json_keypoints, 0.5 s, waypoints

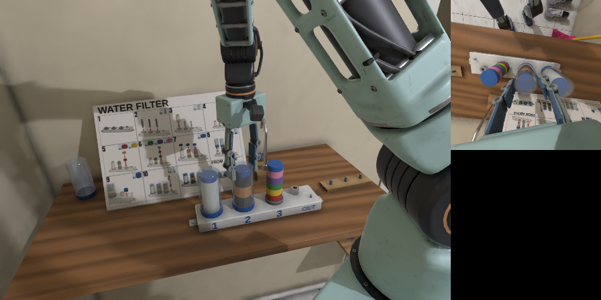R 416 -77 1009, 0 0 -100, 13 99 0, 54. Base. Camera 0 336 1367, 67 -58 -47, -68 -74 -5
{"arm": {"points": [415.4, -77.4, 1129.5, 410.8, -114.1, 1009.4, 420.6, -40.5, 1009.5]}, "base": [0.0, 0.0, 0.000]}

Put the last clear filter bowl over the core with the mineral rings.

{"arm": {"points": [415.5, -77.5, 1129.4, 409.2, -120.6, 1009.4, 422.2, -34.0, 1009.5]}, "base": [-0.1, -0.1, 0.000]}
